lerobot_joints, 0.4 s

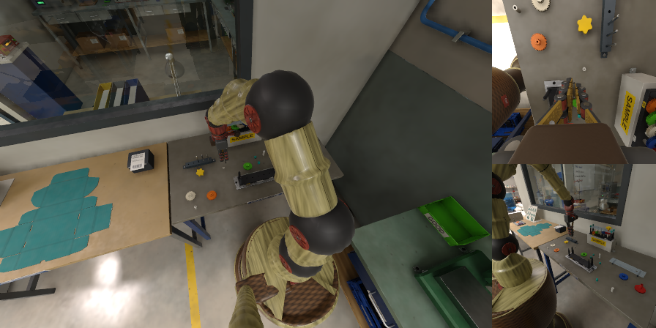R joints -14 10 28 96 0 45 -75, 556 130 174, 1 0 -100, 100 -3 1, 4. Torso joints 273. Base. Camera 44 172 891, 51 -17 -84, -31 -95 0
{"j1.pos": -13.7, "j2.pos": 9.9, "j3.pos": 28.4, "j4.pos": 96.2, "j5.pos": 0.2, "j6.pos": 44.8, "j7.pos": -74.6, "grip.pos": 3, "t1.pos": 273.3, "forward.pos": 0.0, "left.pos": 0.0, "turn_left.pos": 0.0}

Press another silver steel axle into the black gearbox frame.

{"j1.pos": -5.7, "j2.pos": 3.8, "j3.pos": 32.3, "j4.pos": 105.3, "j5.pos": -0.1, "j6.pos": 38.7, "j7.pos": -82.3, "grip.pos": 0, "t1.pos": 273.3, "forward.pos": 0.2, "left.pos": 0.1, "turn_left.pos": 0.0}
